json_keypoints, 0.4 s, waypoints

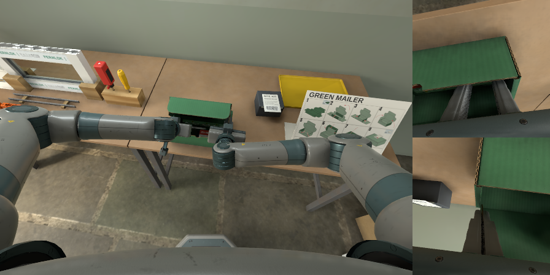R 631 -96 113, 89 -16 -44, 18 98 2, 2. L 639 107 48, 60 -11 -79, 17 98 0, 36. Base. Head 0 56. Camera 127 0 738, 55 0 -83, 0 -100 0
{"right": {"points": [524.5, -77.2, 165.1, 628.7, -107.0, 112.6, 632.8, -85.3, 113.0]}, "left": {"points": [566.6, 119.7, 142.4, 644.0, 134.5, 47.6, 634.2, 79.3, 47.6]}, "base": [0.0, 0.0, 0.000], "head": [-0.001, 0.978]}

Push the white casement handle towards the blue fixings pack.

{"right": {"points": [524.7, -77.0, 165.6, 629.3, -105.6, 113.1, 632.9, -85.9, 113.5]}, "left": {"points": [578.6, 110.5, 124.1, 656.1, 125.0, 29.4, 646.4, 69.8, 29.6]}, "base": [0.1, -0.3, -0.001], "head": [-0.001, 0.977]}
